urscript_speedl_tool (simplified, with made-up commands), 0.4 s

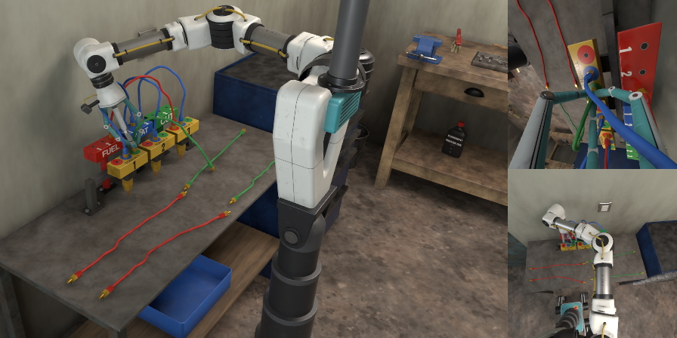R -300 751 1299, 34 94 5, -31 6 95, 8, tips 0 -10 198, 9 6 196, -8 7 199. Base. Camera 929, 4 53 85, 100 -8 0

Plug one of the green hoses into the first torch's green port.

speedl(in_tool([0.001, 0.001, 0.001, 0.00, 0.04, -0.01]), a=5)
rq_move(219)
set_thumb([0.000, 0.008, 0.000])
set_index([-0.008, -0.005, -0.003])
set_middle([0.007, -0.003, -0.005])
set_base([0.000, 0.000, 0.000])
